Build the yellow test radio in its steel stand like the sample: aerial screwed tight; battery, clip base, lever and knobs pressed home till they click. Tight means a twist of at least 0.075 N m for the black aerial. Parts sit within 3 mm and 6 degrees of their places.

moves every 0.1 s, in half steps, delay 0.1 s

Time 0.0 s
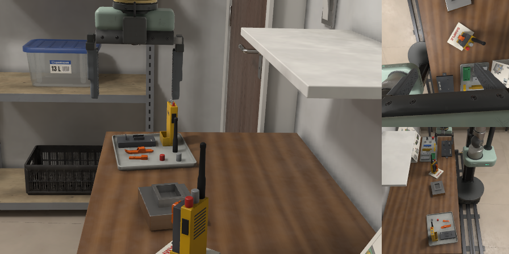C518 R482552447500600500600500508110e412490389

hold
B503500500
B509500500
B518500500
B528500500
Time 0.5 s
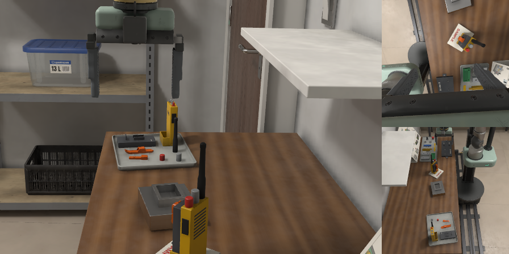C518 R482552449500600500600500508110e412490391

B537500500
B544500500
B550500500
B556500500
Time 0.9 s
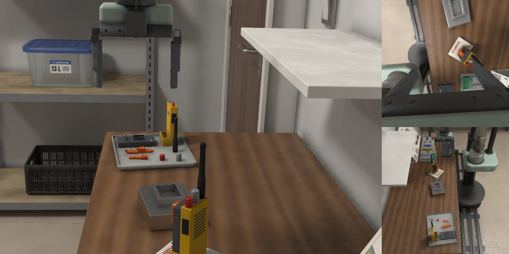C518 R480552466500600500600500508110e410490406

B561500500
B565500500
B568500500
B568500500
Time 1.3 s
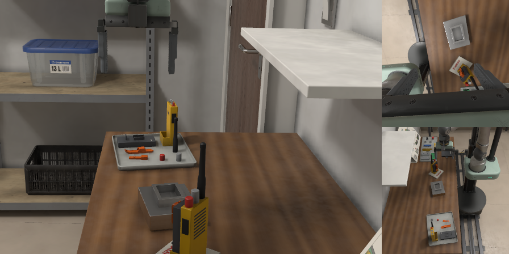C518 R478552494500600500600500508110e408490432

B568500500
B567500500
B564500500
B560500500
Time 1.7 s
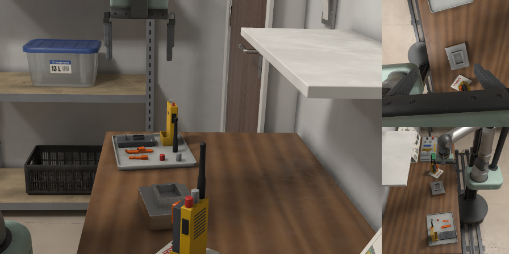C518 R476552524500600500600500508110e406490463

B555500500
B549500500
B542500500
B534500500
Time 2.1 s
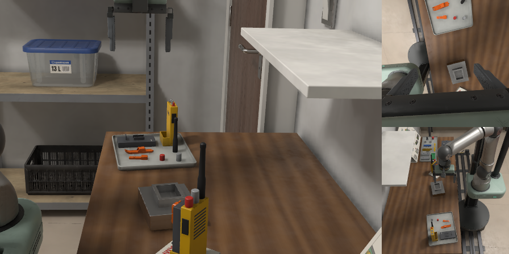C518 R474552547500600500600500508110e404490487

B526500500
B517500500
B508500500
hold
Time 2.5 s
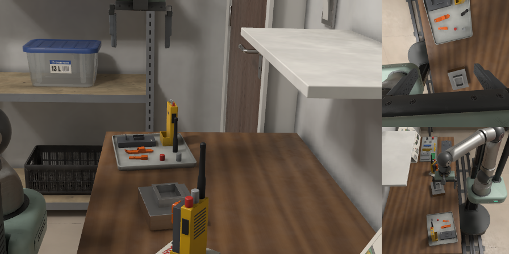C518 R473552557500600500600500508110e403490500

hold
hold
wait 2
R500504500
R500512500e500512500
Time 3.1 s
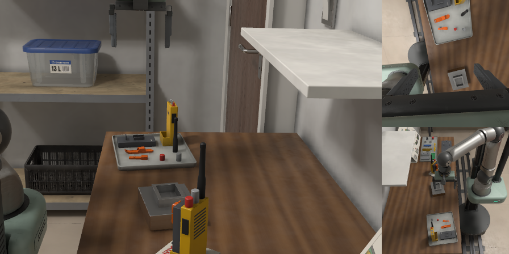C518 R473552557500600500600500508110e403490500

R500524500e500526500
R500534500e500538500
R500542500e500542500
R500552500e500542500
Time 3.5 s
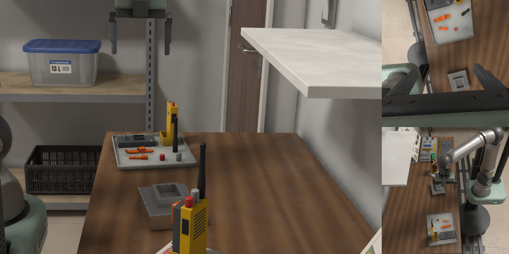C518 R473557557500600500600500508110e403495500

R500550500e500540500
R500544500e500540500
R500540500e500540500
R500538500e500540500
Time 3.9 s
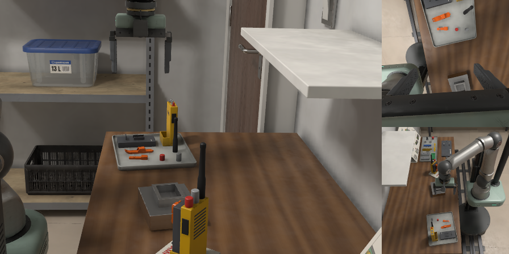C518 R473568557500600500600500508110e403504500

R500538500e500540500
R500540500e500540500
R500540500e500540500
R500540500e500540500
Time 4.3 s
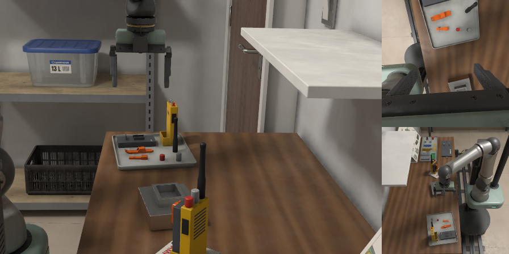C518 R473577557500600500600500508110e403513500

R500540500e500540500
R500540500e500540500
R500538500e500540500
R500538500e500540500
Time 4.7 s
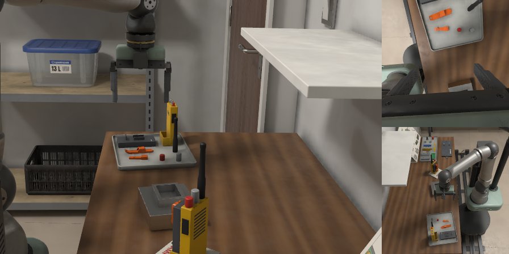C518 R473586557500600500600500508110e403522500

R500538500e500540500
R500540500e500540500
R500538500e500540500
R500532500e500540500
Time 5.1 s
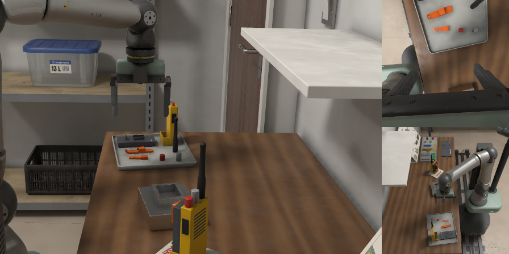C518 R473593557500600500600500508110e403531500

R500522500e500536500
R500512500
hold
hold
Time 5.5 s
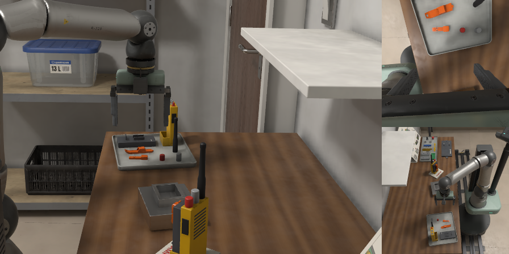C518 R473600557500600500600500508110e403538500

hold
hold
R505498514500500500460
R512496531500498500460
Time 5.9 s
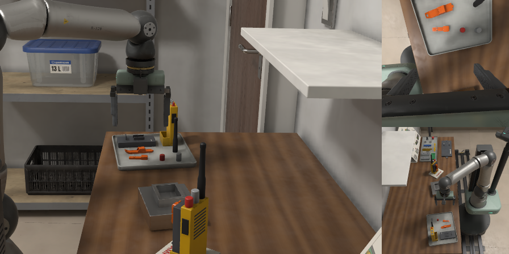C518 R473600557500600500600500508110e403537500

R520494555500496500460
R527490578500494500474
R532488596500492500500
R533486606500492500500
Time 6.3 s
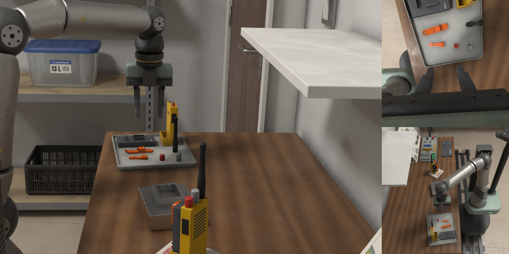C518 R478597572500600500599500511044e411538507

R531486612500490500500
R531486610500490500500
R529486598502492500500
R526488586502494500500
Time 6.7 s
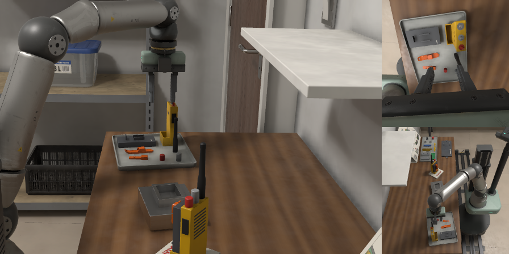C518 R485594596500600499598501518044e426545524

R518492559500496498500
R510498535500498498500
R505498514
R505502508
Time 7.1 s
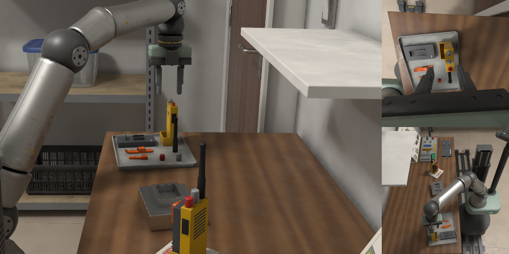C518 R488593607500600499598500521044e434553536

R502500504
R502500504500498500500
R500500502
hold
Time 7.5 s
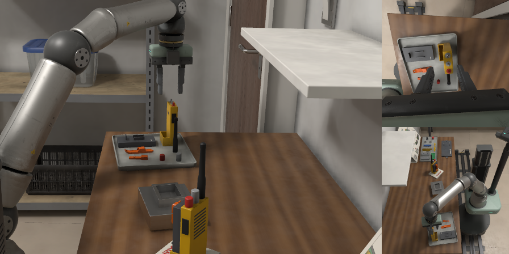C518 R489593608500600500598500522044e435554537

hold
hold
R506504502
R512512505
R510534503
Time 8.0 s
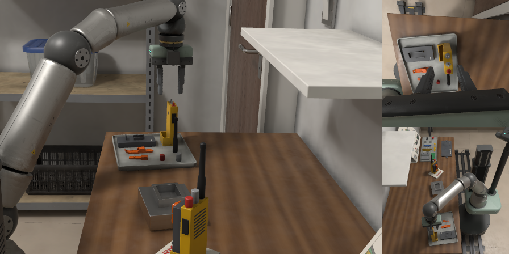C518 R489593608500600500598500522044e436554538

R504550500
R500548500
R500538500
R500526500
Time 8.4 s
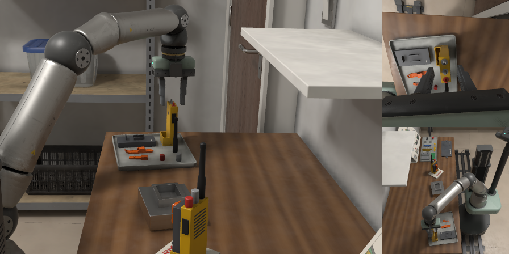C518 R490602609500600500598500522044e436554537

R500518500
R500510500
hold
hold
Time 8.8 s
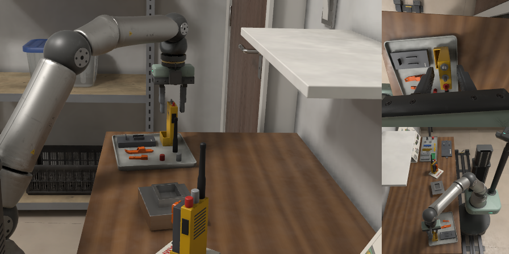C518 R490606609500600500598500522044e435553537

R498500500500500502460
R498500500500500502460
R500500500500500500461
hold
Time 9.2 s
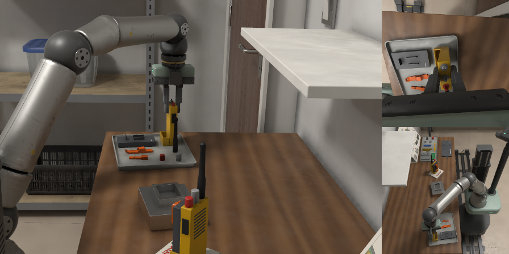C518 R490606609499600500598501522020e436553537

hold
hold
R500484500
R498466498
R489454485
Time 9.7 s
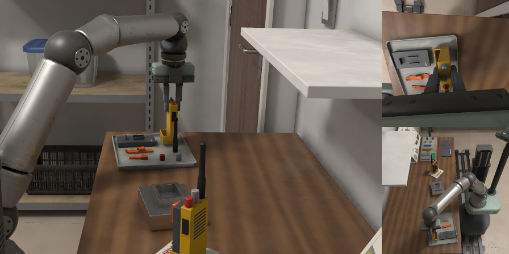C518 R490605609500600500598501522020e436553537

R478448466
R466450436
R460458409
R463466391500498500500
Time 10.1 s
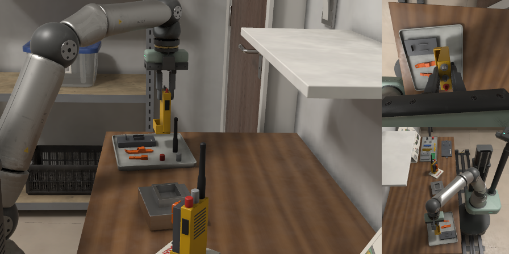C518 R485594598500600500598500522020e430548530

R474474384
R488482379
R500486376
R510488378498498502500
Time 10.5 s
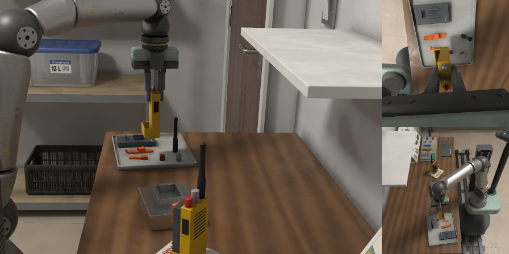C518 R480589572500600500597500522020e416540512

R518490379
R526494379500498500500
R532496380500496500500
R536498380
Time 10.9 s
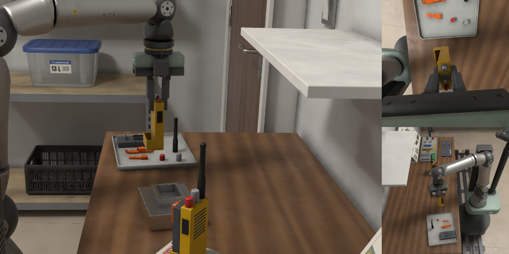C518 R485587546499600500597500524020e407538502

R536500382498498500500
R534502382
R534506386
R525510397498498500500
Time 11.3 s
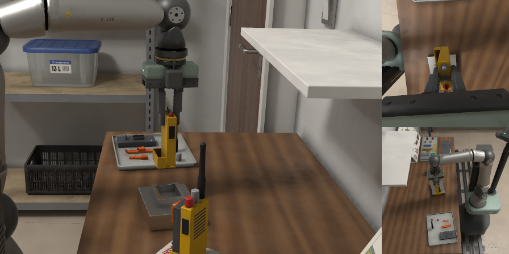C518 R493587520499600500597501526020e405538498

R516512417
R508514446
R502514474
R499510492
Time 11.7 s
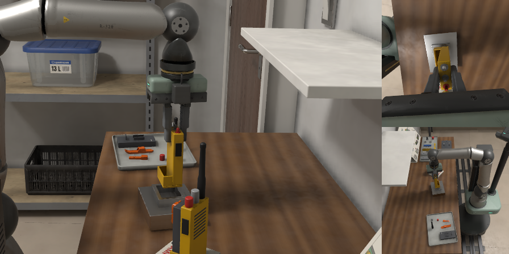C518 R496590504499600499596501526020e406538497

R500504496
hold
R500500500
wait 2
R498504500
